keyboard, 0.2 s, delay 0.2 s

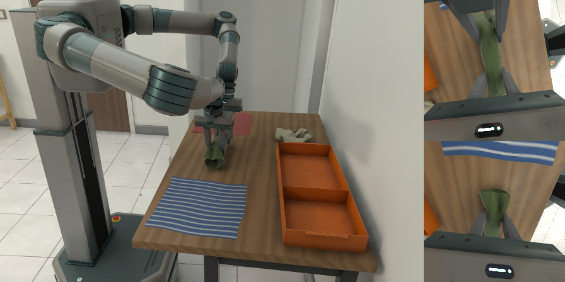R 13 574 1060, 5 98 20, -96 0 28, 39. L 39 573 1151, -6 98 -20, -96 -1 27, 40. Base. Camera 625, 0 45 89, 100 1 0

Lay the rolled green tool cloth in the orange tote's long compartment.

R> x6 L> x8
